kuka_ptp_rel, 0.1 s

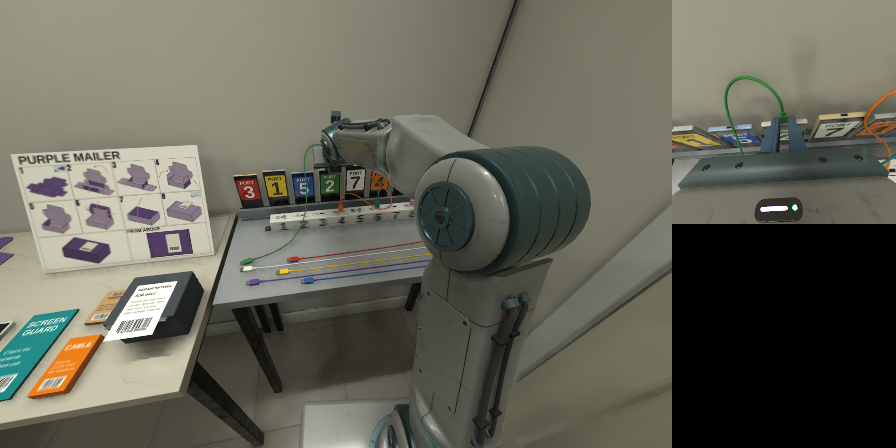R joints 0 11 18 93 -23 26 25, 674 144 176, 79 10 -61, 13 -99 0, 11. Torso joints 219. Head -2 38. Camera 10 147 464, 79 -3 -61, -3 -100 0

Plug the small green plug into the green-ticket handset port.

PTP_REL {A1 -0.05, A2 0.17, A3 -0.03, A4 -0.21, A5 -0.08, A6 0.09, A7 0.02}
GRIP(27.8)
